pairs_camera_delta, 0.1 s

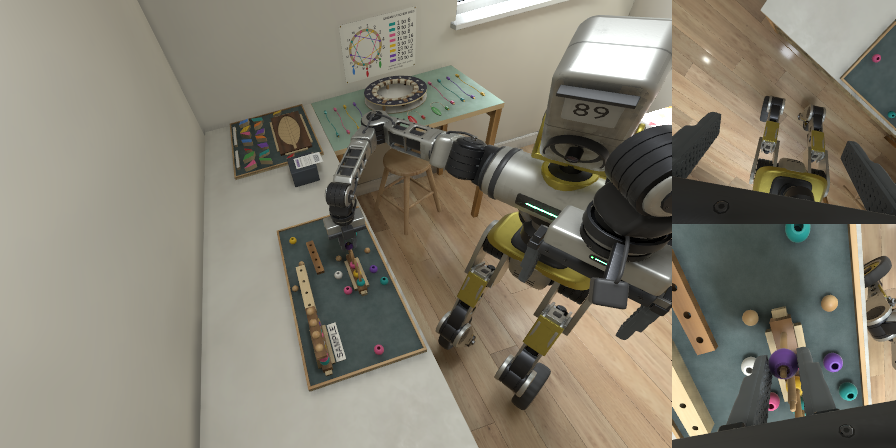R 39 65 1026, 15 68 72, 95 -29 8, 24. L 308 97 435, 15 68 72, -67 -47 58, 110. Base. Camera 891, -15 -68 -72

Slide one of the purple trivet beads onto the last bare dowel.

R: position x=+6 y=+26 z=+27 rotation rx=-0.2 ry=+0.0 rz=+0.1 grip=-8 | L: position x=+0 y=+0 z=+0 | base forward=+0 left=+0 turn_left=+0.0
